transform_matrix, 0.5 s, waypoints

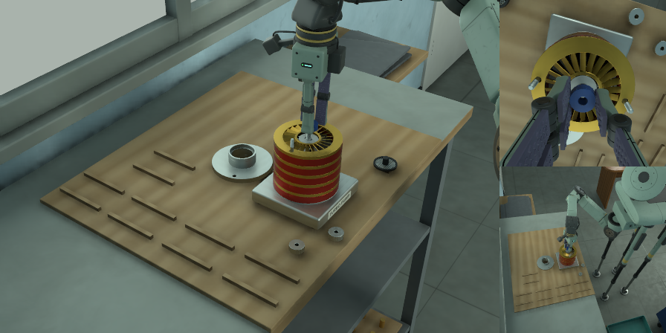R 579 83 182, 0 0 -100, -26 97 0, 23. Base. Camera 88 918 780, 48 -65 -59, -81 -59 -1
matrix: -0.966 -0.260 0.001 0.579 -0.260 0.966 0.000 0.083 -0.001 0.000 -1.000 0.182; gripper: 0.023
base: 0.000 0.000 0.000

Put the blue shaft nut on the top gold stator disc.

matrix: -0.966 -0.260 0.002 0.581 -0.260 0.966 0.001 0.083 -0.002 0.000 -1.000 0.173; gripper: 0.013
